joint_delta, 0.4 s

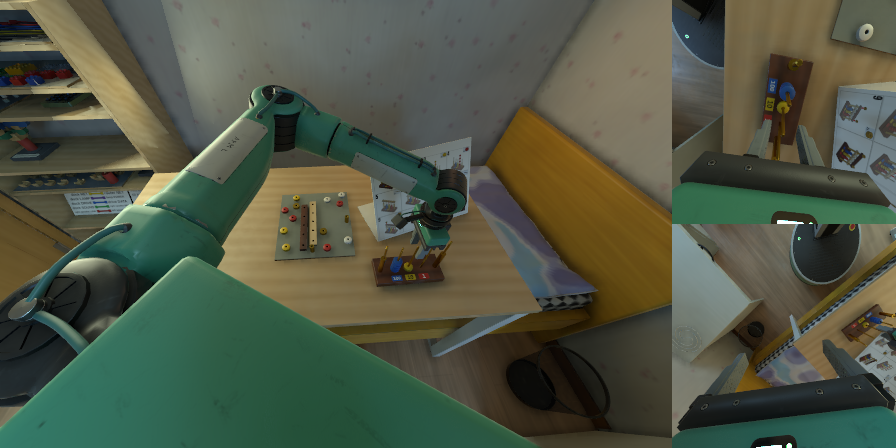R joints 7 113 20 120 -56 100 -144, 375 -419 463, 0 0 -100, 0 100 0, 110. L joints 92 16 -105 100 89 -75 26, 523 -14 139, 0 1 -100, 85 53 1, 37. Torso joints 674. Base. Head 27 51. Camera 123 32 660, 56 29 -78, 45 -89 0

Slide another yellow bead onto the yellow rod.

R499501500501500498501500 L544583523541538465489500 T501 B500500500 E499500
